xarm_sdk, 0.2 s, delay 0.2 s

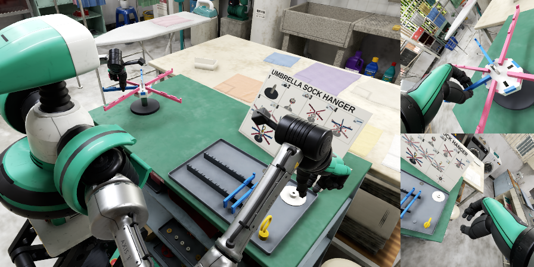R 333 -527 1132, 0 0 -100, 99 -17 0, 17, tips 15 31 125, 24 63 126, 6 63 126, -10 40 66, -21 39 60. L 449 425 972, -1 10 -99, -50 -86 -9, 7, tips 14 -35 125, 23 -56 125, 6 -58 126, -10 -43 56, -22 -42 51. Base. Camera -106 -647 1578, 56 57 -61, 71 -70 0
right.set_servo_cartesian([332.9, -526.9, 1132.3, -180.0, 0.0, 80.4])
right.set_gripper_position(155)
right.move_thumb(15.0, 30.8, 124.6)
right.move_index(23.8, 63.0, 125.6)
right.move_middle(6.3, 63.5, 125.6)
right.move_ring(-9.8, 40.3, 66.1)
right.move_little(-21.0, 38.6, 59.9)
left.set_servo_cartesian([449.1, 424.8, 971.6, -175.0, 3.3, -29.6])
left.set_gripper_position(60)
left.move_thumb(14.4, -35.2, 124.6)
left.move_index(23.1, -56.5, 125.3)
left.move_middle(5.9, -57.5, 125.5)
left.move_ring(-10.0, -42.9, 56.1)
left.move_little(-22.0, -41.9, 51.0)
base.move(0.0, 0.0, 0.0)

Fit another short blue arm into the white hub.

right.set_servo_cartesian([332.9, -527.1, 1132.2, -179.9, 0.0, 80.4])
right.set_gripper_position(156)
right.move_thumb(15.1, 30.6, 124.7)
right.move_ring(-9.9, 40.3, 66.1)
right.move_little(-20.8, 38.6, 60.0)
left.set_servo_cartesian([449.3, 424.6, 971.7, -175.0, 3.3, -29.6])
left.set_gripper_position(156)
left.move_thumb(14.4, -30.1, 124.5)
left.move_index(23.0, -62.3, 125.2)
left.move_middle(5.9, -63.3, 125.4)
left.move_ring(-10.0, -40.9, 62.1)
left.move_little(-22.0, -40.9, 54.0)
base.move(0.0, -0.1, 0.0)
